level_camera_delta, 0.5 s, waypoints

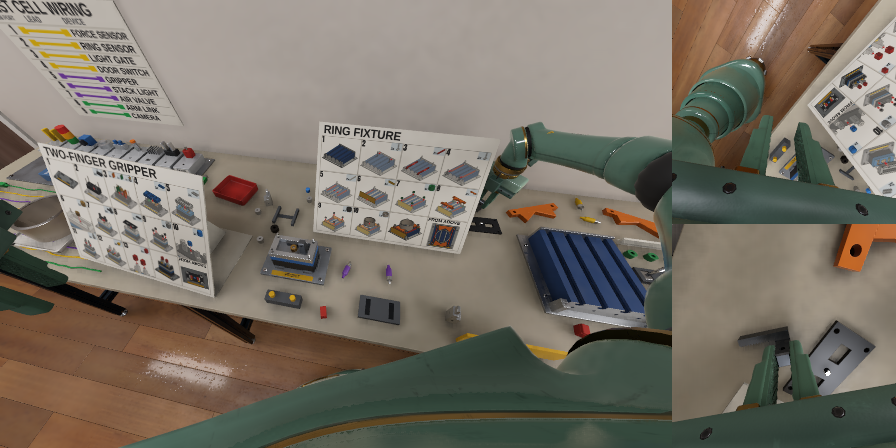R 455 513 476, 1 100 0, 60 0 -80, 13. L -343 255 95, 0 100 -1, -22 1 98, 24. Base. Camera 551, 0 80 61, 100 0 0

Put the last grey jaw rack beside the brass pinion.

R502464495500494500487 L500500500 B500500500
